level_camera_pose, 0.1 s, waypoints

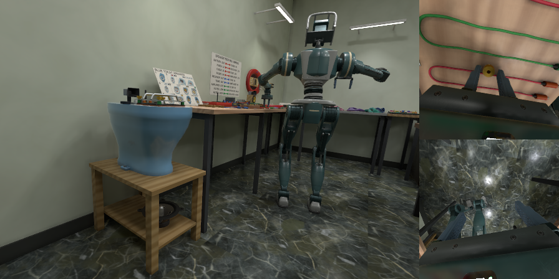R 1177 -177 1934, 0 100 -1, 96 0 -27, 110. L 622 26 2337, 0 100 -1, 77 0 -64, 36. Base. Camera 846, 1 18 98, 100 -5 0
R794456734500600499596500473110 L656507834500600499577500436036 B500500500

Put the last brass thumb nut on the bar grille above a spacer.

L656508834500600499577500436036 B499500500
